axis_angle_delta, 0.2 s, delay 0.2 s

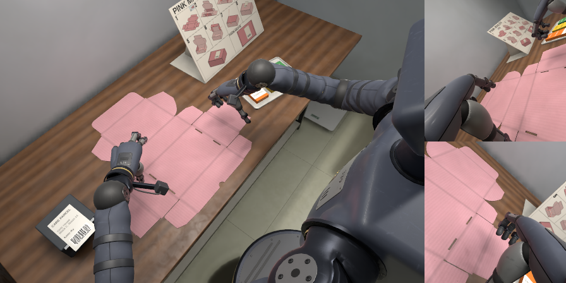R 504 -166 884, -9 0 -100, 100 0 -9, 96, tips 17 -30 115, 23 81 105, 4 84 111, -13 79 106, -32 69 91. L 575 145 916, 26 -31 -91, -58 70 -41, 96, tips 15 12 123, 23 -106 124, 6 -106 125, -10 -40 66, -21 -39 60. Base. Camera 136 355 1648, 36 -43 -83, -78 -63 -2

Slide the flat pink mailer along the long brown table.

right position: 6.4 -1.3 -5.7; rotation: 0.00 0.99 0.14 3.4; thumb: 0.0 -0.2 -0.1; index: 0.0 0.0 0.0; middle: 0.0 0.0 0.0; ring: 0.0 0.0 0.0; little: 0.0 0.0 0.0
left position: 6.2 2.4 -5.9; rotation: -0.01 0.84 0.55 0.1; thumb: 0.0 0.0 0.0; ring: 0.0 0.0 0.0; little: 0.0 0.0 0.0
base: 0.0 0.0 0.0
